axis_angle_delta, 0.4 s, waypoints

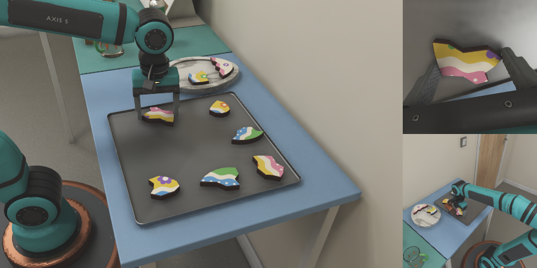R 413 -77 27, 0 0 -100, -96 28 0, 83. Camera 158 -808 589, 36 68 -64, 89 -45 3

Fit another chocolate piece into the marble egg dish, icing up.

position: 4.4 2.4 4.5; rotation: 0.00 0.00 -1.00 11.7; gripper: 8.1
